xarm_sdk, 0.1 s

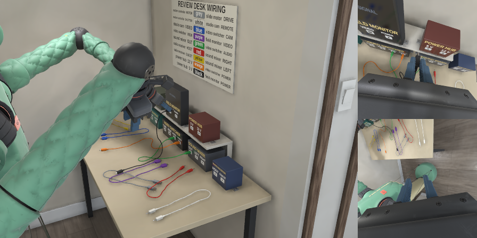R 437 -567 545, 8 52 -85, 15 -85 -50, 30. L 830 92 288, 70 6 -71, 8 -100 -1, 12. Base. Camera 199 -1352 890, 40 83 -39, 90 -44 -1
right.set_servo_cartesian([437.1, -567.1, 545.4, -149.4, -8.7, 5.2])
right.set_gripper_position(232)
left.set_servo_cartesian([829.8, 91.6, 287.7, -179.1, -45.0, 4.0])
left.set_gripper_position(92)
base.move(0.0, 0.0, 0.0)

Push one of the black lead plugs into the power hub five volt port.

right.set_servo_cartesian([437.2, -566.7, 545.7, -149.4, -8.7, 5.3])
left.set_servo_cartesian([860.3, 63.5, 247.1, -179.9, -45.3, 2.0])
left.set_gripper_position(52)
